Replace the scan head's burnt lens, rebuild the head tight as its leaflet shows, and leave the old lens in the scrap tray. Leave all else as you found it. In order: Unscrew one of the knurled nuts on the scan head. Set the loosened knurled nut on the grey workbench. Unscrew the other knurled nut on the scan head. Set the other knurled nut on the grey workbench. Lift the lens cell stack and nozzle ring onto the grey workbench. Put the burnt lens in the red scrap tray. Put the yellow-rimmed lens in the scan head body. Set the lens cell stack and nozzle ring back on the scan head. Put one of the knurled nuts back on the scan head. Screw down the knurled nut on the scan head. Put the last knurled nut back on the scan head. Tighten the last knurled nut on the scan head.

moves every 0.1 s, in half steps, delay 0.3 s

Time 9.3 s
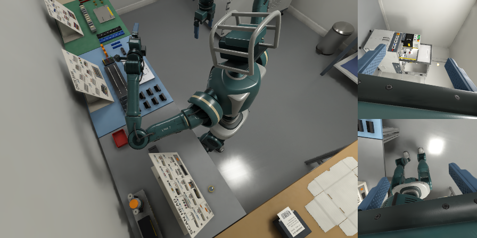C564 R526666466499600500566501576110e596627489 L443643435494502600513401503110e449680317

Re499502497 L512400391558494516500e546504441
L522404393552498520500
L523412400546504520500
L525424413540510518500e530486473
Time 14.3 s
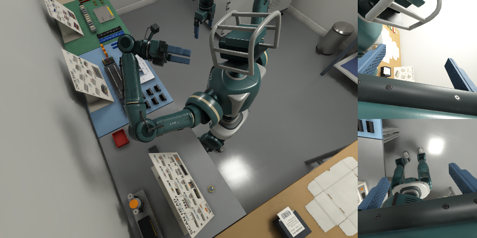C564 R526666466500600500566501575110e596627488 L506614367598511484501416445110e461649314

L522460528511474483500e520494480
L521456529511472483500e521494478
L518454531511470483500e521496478
L514452531512468481500e523498474
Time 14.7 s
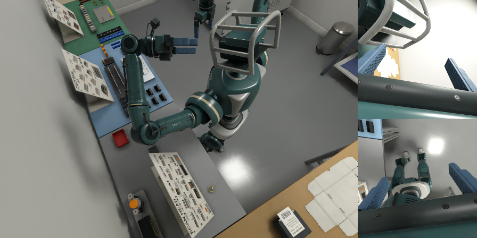C564 R526666466500600500566501575110e596627488 L512606373600501500501420440110e465647311

L508450531514466480500e525498473
L501448530514464480500e526500471
L496448528515462478500e526504471
L487446527515458478500e529506468
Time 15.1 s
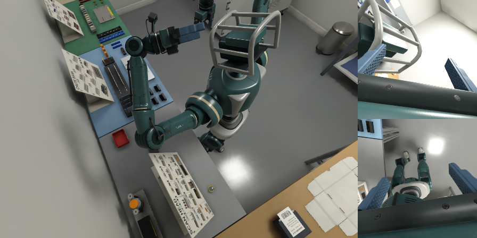C564 R526666466500600500566501576110e596627488 L515596379596486523505426433110e470646306

L480448524514456475500e529508468
L472448517514456473500e529510468
L460448508514454473500e529516468
L448448495516456470500e525522467
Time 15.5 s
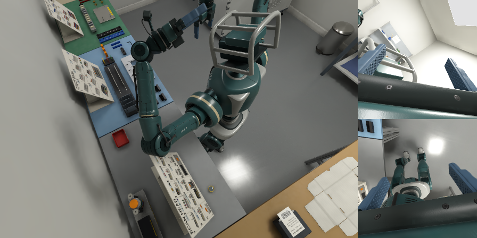C564 R526666466500600500566501576110e596627488 L513584385582468547514432428110e476646300

L438448478516458463500e521530467
L428448460517464455500e510542469
L421456442517476449500e497552475
L421470433513492443500e483560483
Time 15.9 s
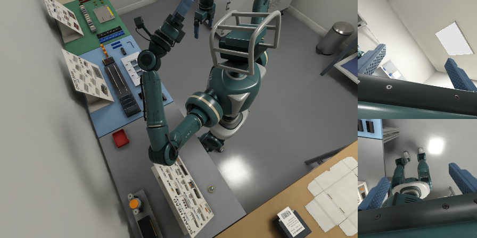C564 R526666466500600500566501576110e596627488 L504573386554446564523436427110e482649293

L430486437509506443500e471564491
L442500446503516448500e466562500
L455514455498524454500
L469524464494532459500
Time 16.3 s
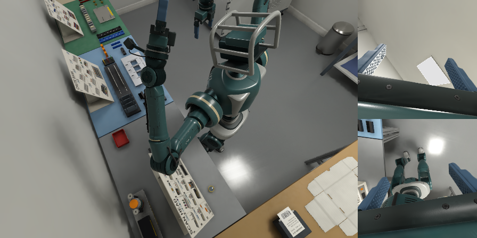C564 R526666465500600500566501576110e596627488 L487565373519424562508438422110e481660288

L482530474490540464500
L500536483485544471500
L520542486483550478500
Re499500502 L541544483483554487500e461552534
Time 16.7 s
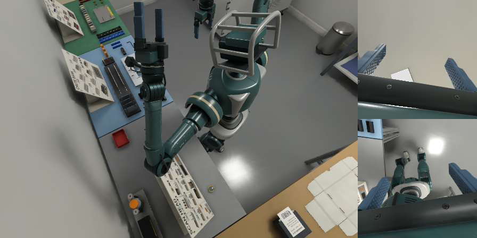C564 R526666465499600500566501576110e596627488 L479568364505422562471439426110e473673289

L557548479482558497500e456550543
L570552473483562506500e458546548
L580556460486564514500e461544551
L589558442490566522500e461540558
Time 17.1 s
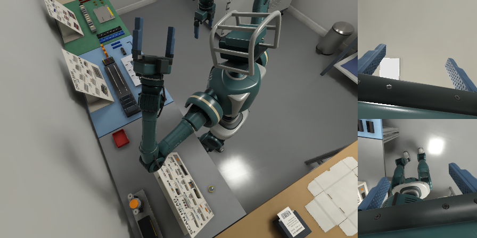C564 R526666465499600500566501576110e596627488 L484578360520428567438438452110e465685295

L589560425494568528500e465534559
L584566408499568532500e468530561
L574574391504570536500e471524564
L557580378510570540500e472518567
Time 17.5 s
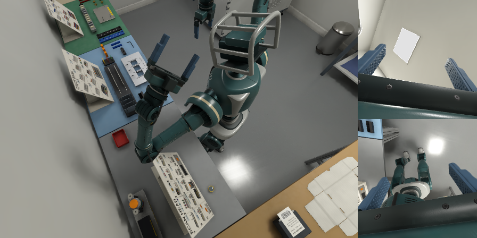C564 R526666465500600500566501576110e596627488 L502590350559440554433426491110e456695306

L537586371516570542500e474516569
L515592366520572542500e477510572
L492596364525572540500e479510571
L468600370528572539500e484504571
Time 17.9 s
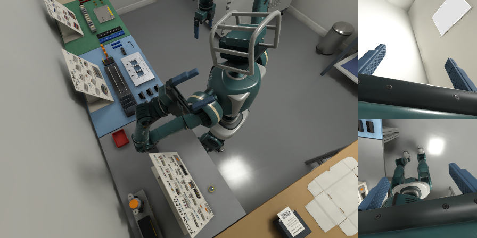C564 R526666466500600500566501575110e596627488 L517607326591460512459410516110e449701320

L444604378533572538500e486500570
L421604388538572534500e488494570
L400606402544572530500e490486571
L382608416552574526500e492472572
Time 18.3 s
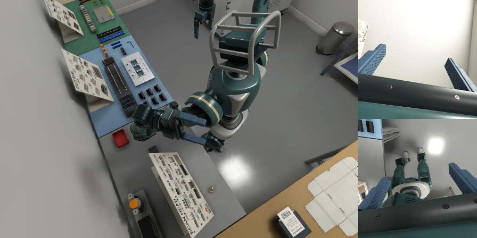C564 R526666465500600500566501576110e596627488 L514628297590492457496401509110e445703335

L369616428563576520500e493458568
L371618444572574508500e494448555
L393610461572566497500e495440536
L421596472566556489500e496434516
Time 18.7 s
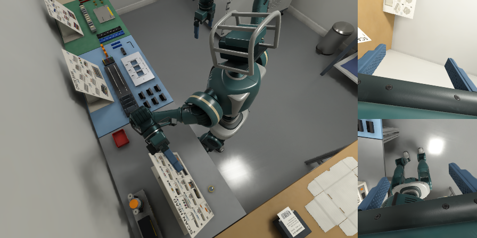C564 R526666465500600500566501576110e596627488 L491652276553532421512406469110e443701350

L444586479560548484500
L459578484554544482500
L468574490551542485500
L469568497547542488500e504442484
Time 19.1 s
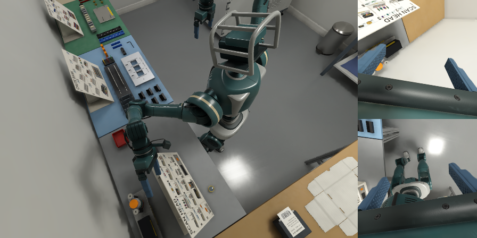C564 R526666466500600500566501576110e596627488 L470675268519571432484434426110e442689358

L470562501543540489500e505448487
L470556506538540491500e506456485
L471548508534538496500e506462483
L472542511530536499500e506466483
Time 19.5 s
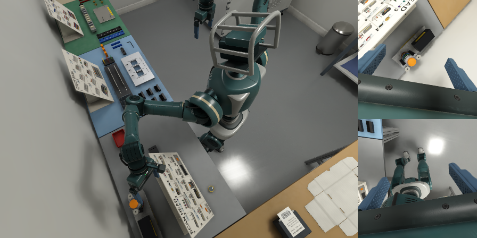C564 R526666465499600500566501576110e596627488 L462691267511590459453468418110e442676356

L473536513526532499500e508470486
L473532515523530500500e507472488
L475526514521528502500e507476488
L478522513518524503500
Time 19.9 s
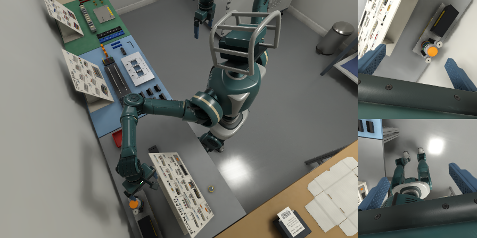C564 R526666465500600500566501576110e596627488 L456702269505598480430490429110e443668352

L482518513514520503500
L486514510512516502500
L488510508507512503500
L492506505506508502500
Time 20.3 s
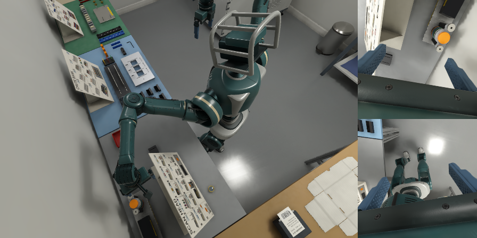C564 R526666465500600500566501575110e596627488 L450707272502600494417498444110e445663349

hold
hold
L500500500
hold
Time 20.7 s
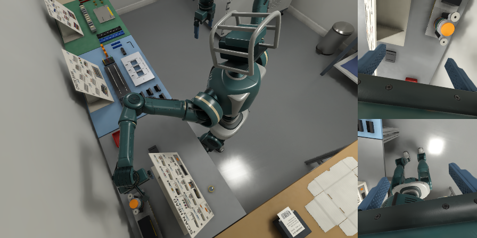C564 R526666466500600500566501576110e596627488 L448709273500600500413500451110e445661348

hold
L499500502
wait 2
L487512495500500500460
L471526487500500500460
L457540477500500500460
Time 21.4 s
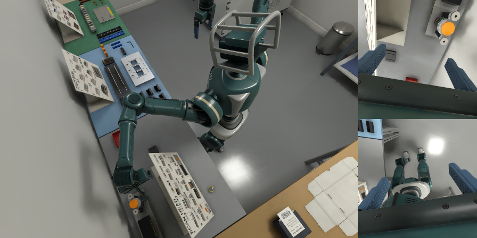C564 R526666466500600500566501576110e596627488 L448709274500600500413500451110e445661348

L447548471500500500460
L441554469500500500460
L441558469500500500460
L452564475500500500467
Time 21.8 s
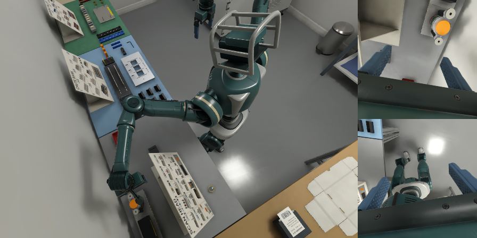C564 R526666466499600500566501576110e596627488 L441716270500600500413500451087e445663346

L466566483
L482554491
L493538497
L498520499
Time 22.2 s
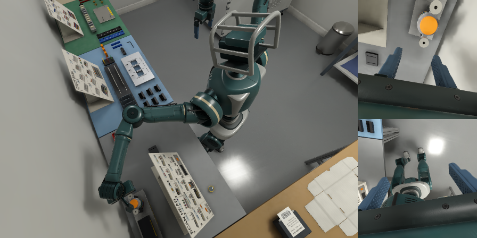C564 R526666465499600500566501576110e596627488 L429729264501600501413501451051e444669338

hold
hold
L500500500
L500502500500502500500
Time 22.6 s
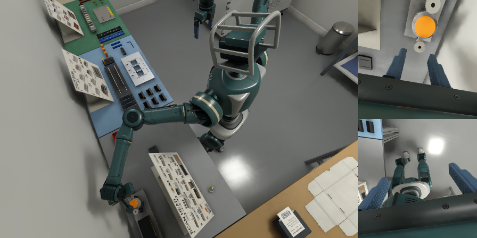C564 R526666466499600500566501576110e596627488 L428736263500600500413501451040e444672336

L500508500500506500500
L499516497499512502500
L497522497499516502500
L497524497500518500500
L497526497500518500500
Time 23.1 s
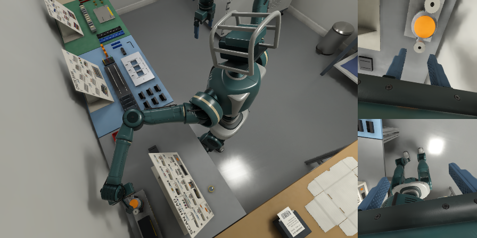C564 R526666466500600500566501576110e596627488 L428737263500600500411500454040e444673336

L499528497500514500500
L498526499500508500500
L500524500
L500514500
